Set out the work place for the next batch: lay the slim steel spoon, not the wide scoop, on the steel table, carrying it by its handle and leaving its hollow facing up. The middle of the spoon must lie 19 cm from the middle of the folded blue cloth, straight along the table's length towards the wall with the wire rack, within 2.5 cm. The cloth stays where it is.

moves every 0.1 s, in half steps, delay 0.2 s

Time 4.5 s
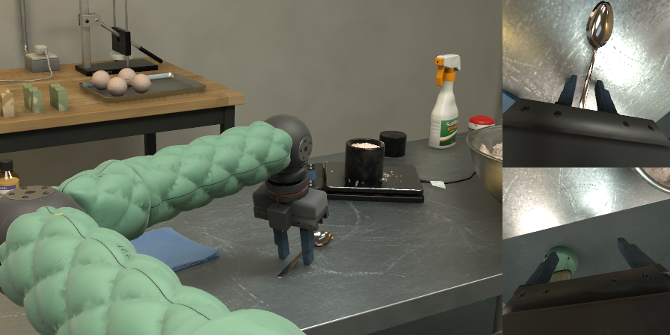C518 R624601560500600500587500550110e716517476 L521640563513597522586500449034e447582442

L501496498500498500466
hold
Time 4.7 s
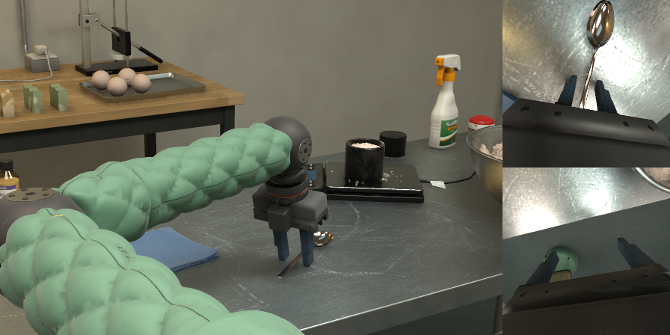C518 R624601560500600500587500550110e716517476 L521640563513597522586500449034e447582443

hold
hold
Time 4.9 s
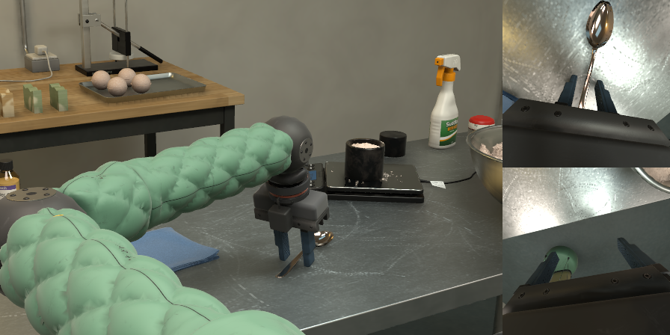C518 R624601560500600500587500550110e716517476 L521640563513597522586500449034e447582443

hold
hold
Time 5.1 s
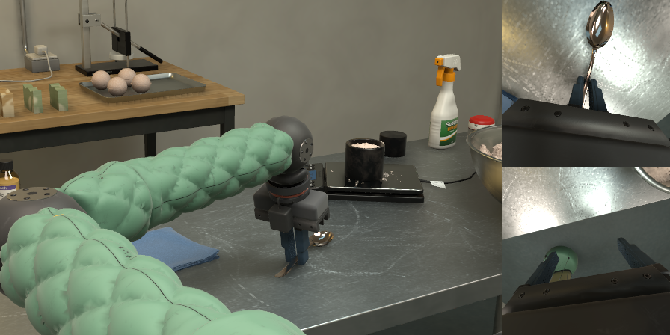C518 R624601560500600500587500550110e716517476 L521641563513597522586500449009e447582443

L500492498
L500482498
L499470496
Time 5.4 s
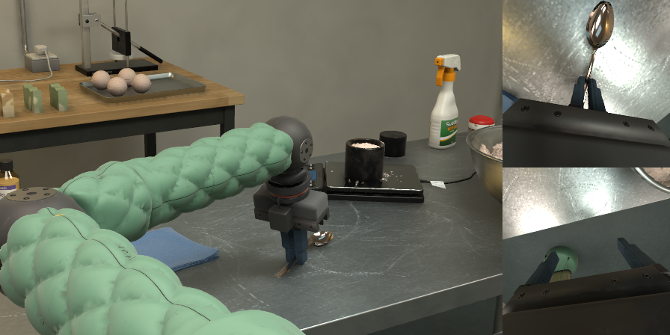C518 R624601560500600500587500550110e716517476 L521641563513597522586500449009e447582443

L499454496
L499446496e513476509
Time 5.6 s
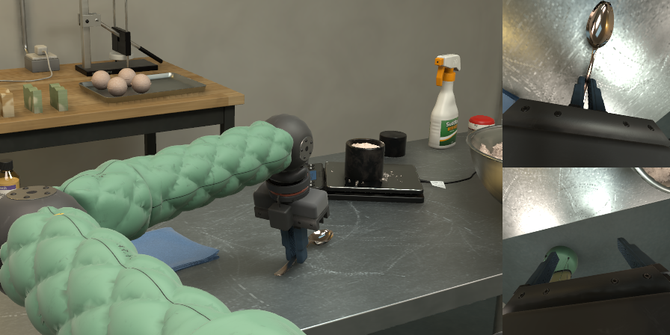C518 R624601560500600500587500550110e716517476 L521639564513597522586500449009e447581443

L499454496
L500470498
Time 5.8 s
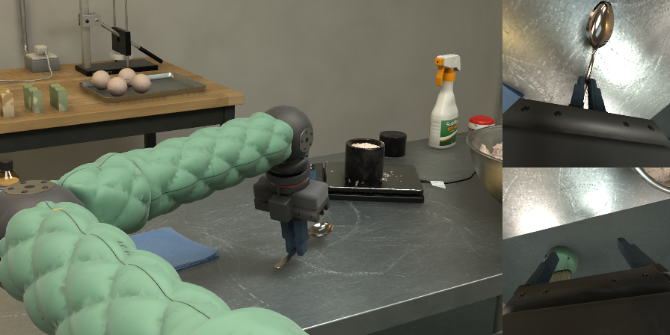C518 R624601560500600500587500550110e716517476 L521636563513597522586500449009e447580443

L500486498
hold
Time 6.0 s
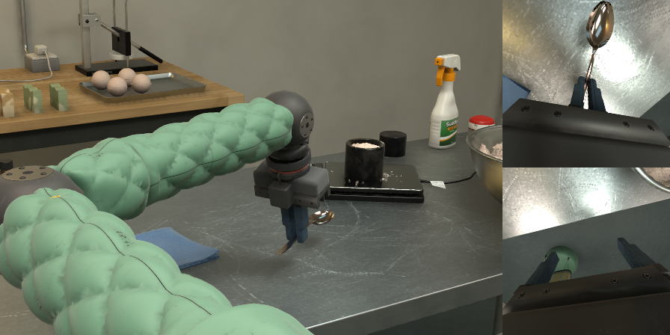C518 R624601560500600500587500550110e716518476 L521630563513597522586500449009e447576443

hold
hold
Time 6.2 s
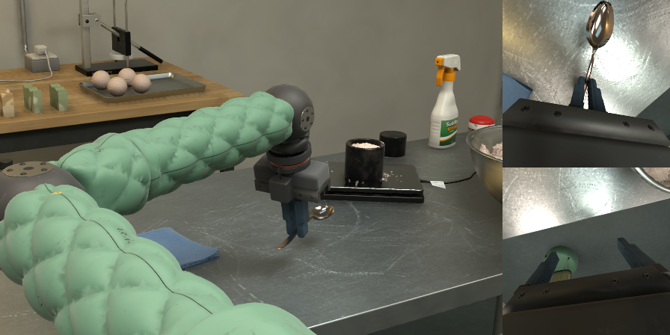C518 R624601560500600500587500550110e716518476 L521628564513597522586500449009e447575443

L495496503502498500500
L485496516502494500500
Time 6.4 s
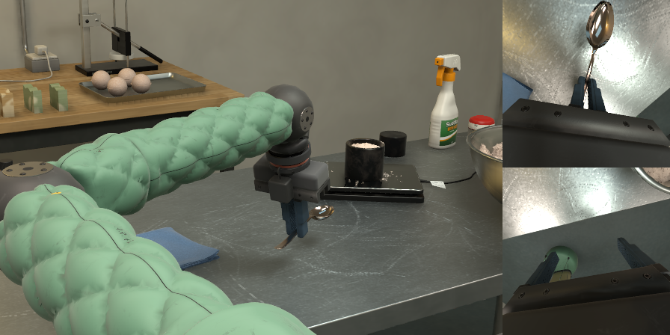C518 R624601560500600500587500550110e716518476 L521629564513597522586500449009e447575443

L471496534500486500500
L458496549500478500500
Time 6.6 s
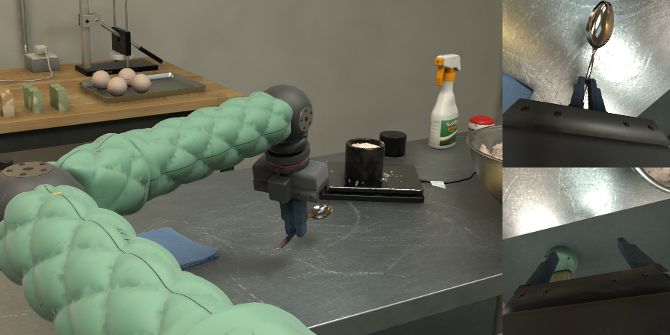C518 R624601560500600500587500550110e716518476 L521628564513597522587500450009e447575443

L447498562500472500500e553504530
L443502570502470501500e562502534
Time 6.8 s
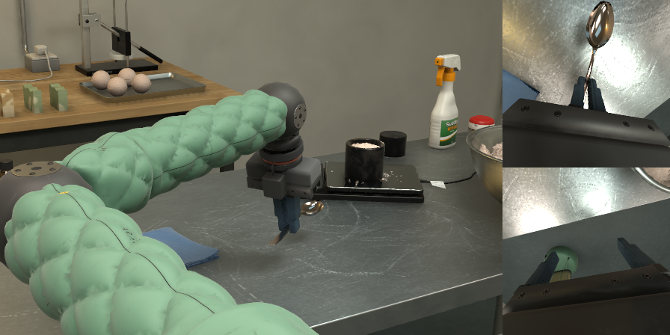C518 R624601560500600500587500550110e716518476 L518628568512597523589500454009e449576444

L446512565502472501500e569512539
L454526555502476501500e571522538
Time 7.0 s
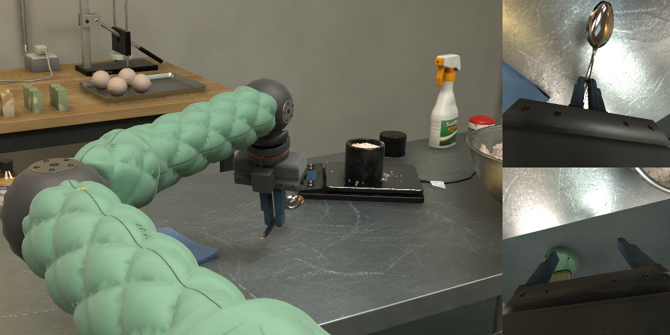C518 R624601560500600500587500550110e716517476 L512629575510597523593499464009e453575446

L469536532502484500500e554528526
L486538512e540528519
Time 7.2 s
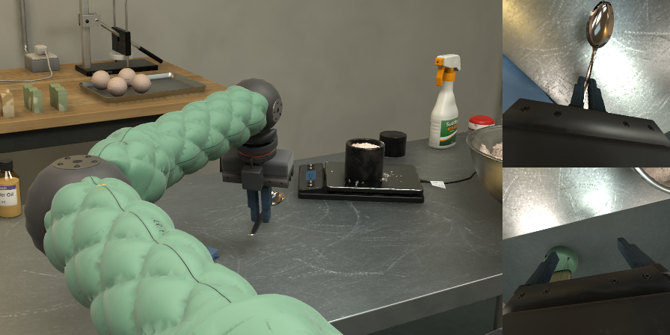C518 R624601560500600500587500550110e716517476 L507630583507597524596500474009e458575449

L496530499
L499516496
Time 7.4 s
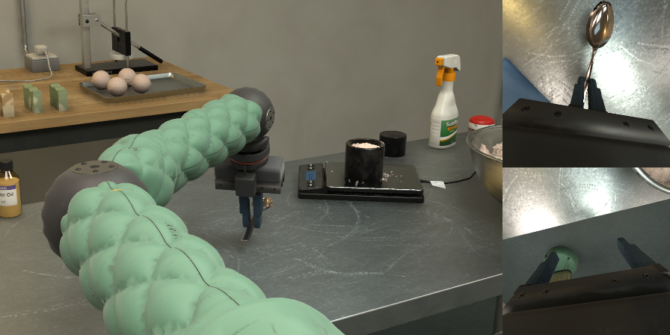C518 R624601561500600500587500550110e716517476 L502636587506597525598499481009e462577451

L499508496
L501504498500498500521
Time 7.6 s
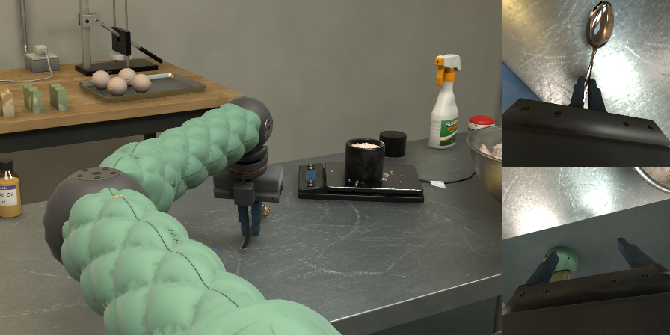C518 R624601560500600500587500550110e716517476 L502639588506597525598499480009e462579451

L501500498
L499498496
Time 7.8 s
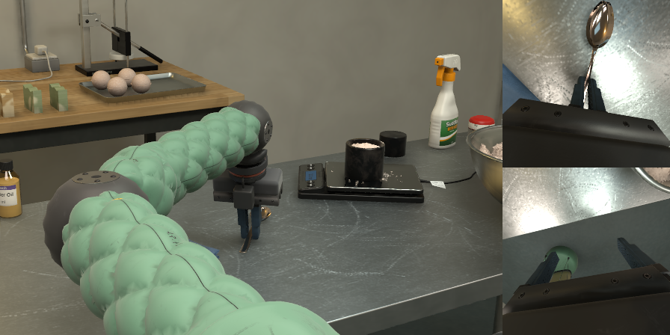C518 R624601560500600500587500550110e716517476 L502640588506597525598499480009e462580451

hold
hold
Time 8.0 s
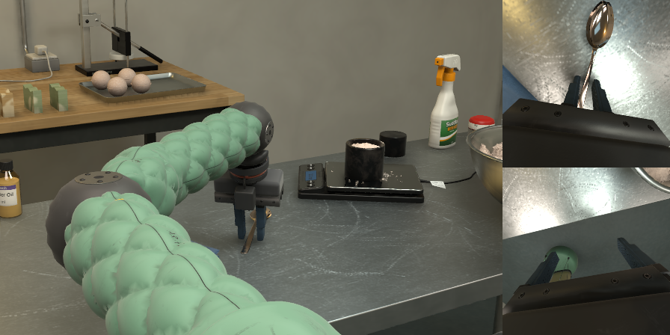C518 R624601560500600500587500550110e716517476 L503641588505597525598500481030e463580451

hold
L499484496500500500503
L499470496500500502514
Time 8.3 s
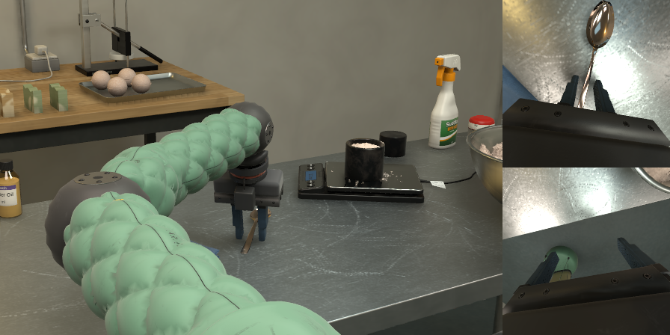C518 R624601560500600500587500550110e716517476 L502641588505597525598500481029e462581451

L500448490
L498428482500500500527
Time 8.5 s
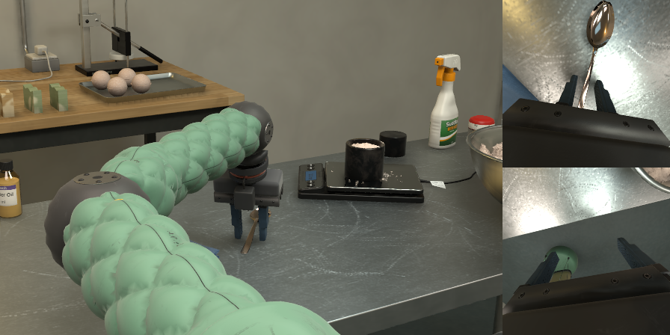C518 R624601560500600500587500550110e716517476 L502640588505597525598500481032e462580451

Re485496514 L492418461e479468491
L488422441500500500532e458468479
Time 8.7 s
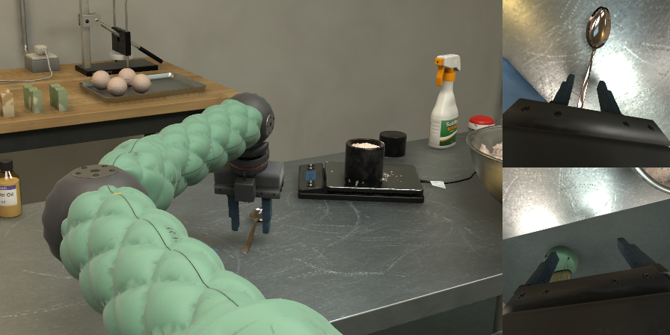C518 R624601560500600500587500550110e716517476 L502635587504597525598500481043e461578451

L486432433e454472472
L486442433500500498516
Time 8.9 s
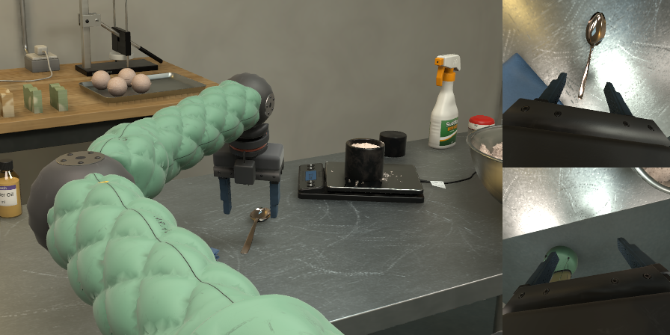C518 R624601560500600500587500550110e716517476 L502626584504597525598500481070e457573449

L492458449
L496468466498502500503
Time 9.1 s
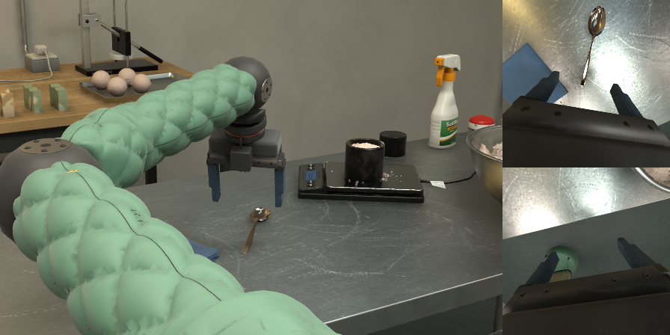C518 R624601560500600500587500550110e716517476 L500619577504596526598501481096e449569444

L497482478498502500500
R501498496 L499488486
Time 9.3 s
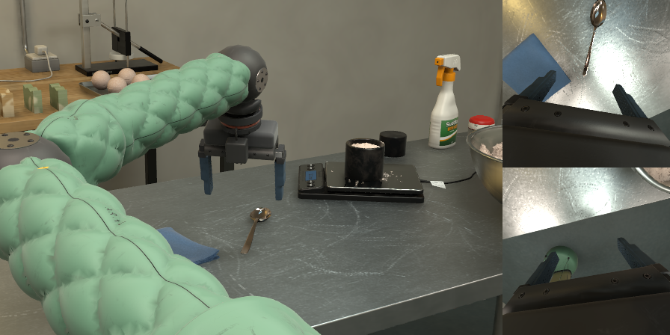C518 R624601560500600500587500550110e716518476 L499614571505596526598500481107e444567441

hold
L497496495
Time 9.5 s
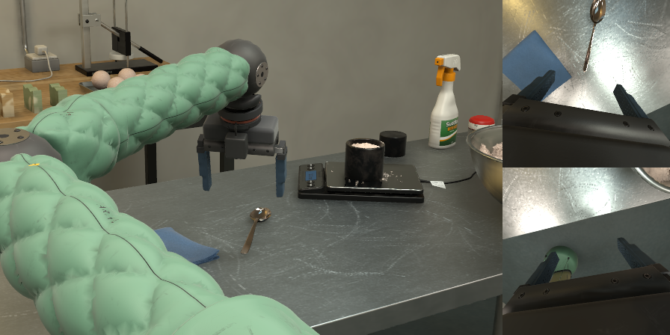C518 R624601560500600500587500550110e716518476 L499612569505597525598500481110e442566439

hold
L499496496
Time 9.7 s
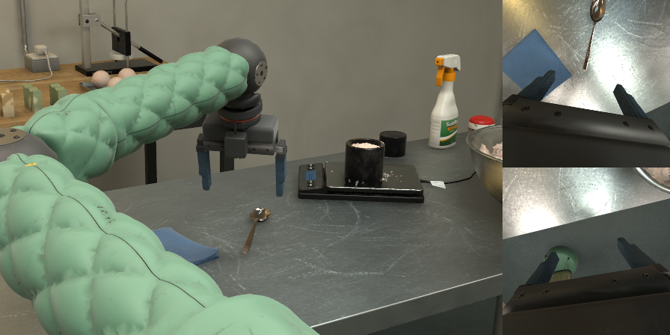C518 R624601560500600500587500550110e716518476 L499612568505597525598500481110e442566439

hold
R500496498
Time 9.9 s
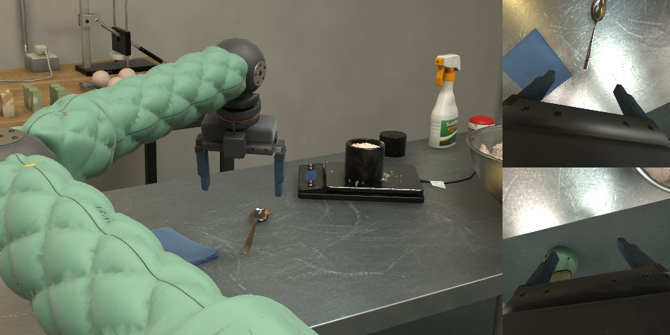C518 R624601560500600500587500550110e716518476 L498612568505597525598500481110e441566439

hold
L501498498
hold
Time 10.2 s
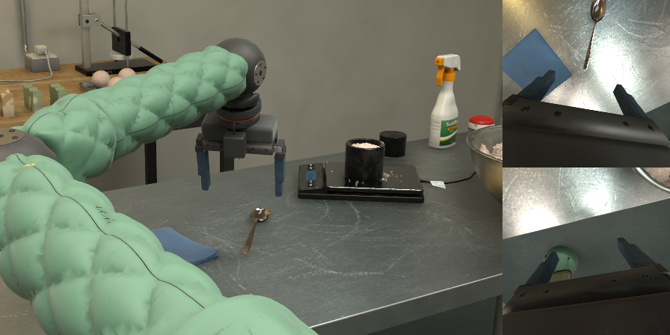C518 R624601560500600500587500550110e716518476 L499612568505597525598500481110e442566439

hold
hold
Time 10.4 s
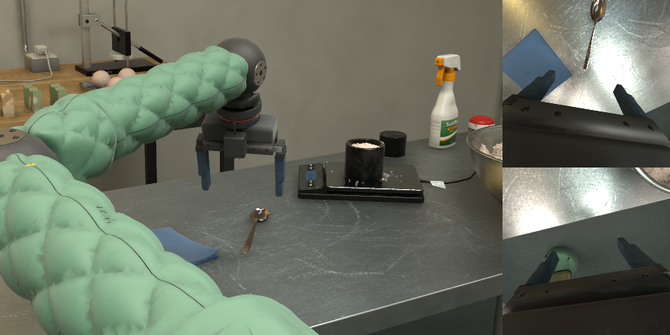C518 R624601560500600500587500550110e716518476 L499612568505597525598500481110e442566439

hold
hold
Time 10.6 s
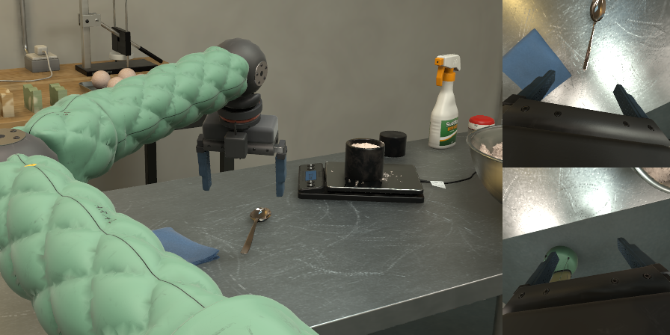C518 R624601560500600500587500550110e716518476 L499612568505597525598500481110e442566439

hold
hold
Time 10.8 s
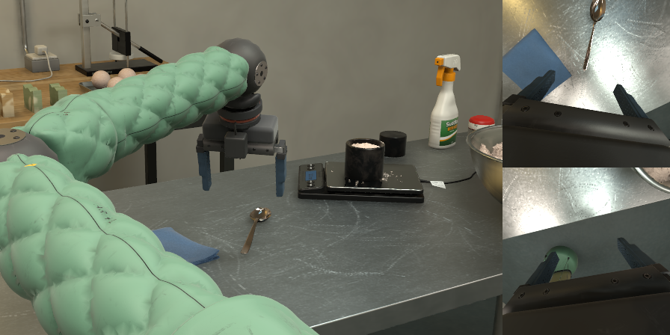C518 R624601560500600500587500550110e716518476 L499612568505597525598500481110e442566439

hold
hold
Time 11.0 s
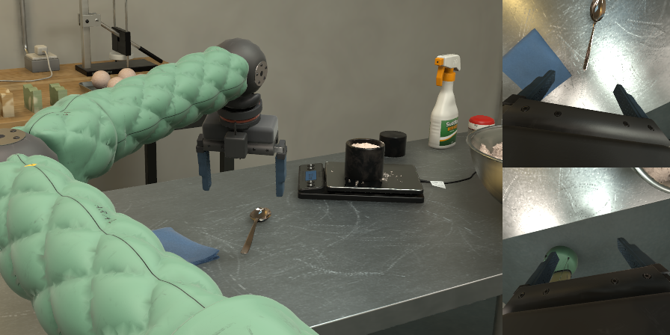C518 R624601560500600500587500550110e716518476 L499612568505597525598500481110e442566439

hold
hold
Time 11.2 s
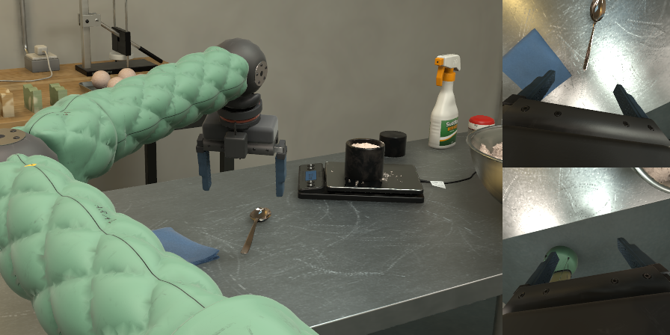C518 R624601560500600500587500550110e716518476 L499612568505597525598500481110e442566439

done
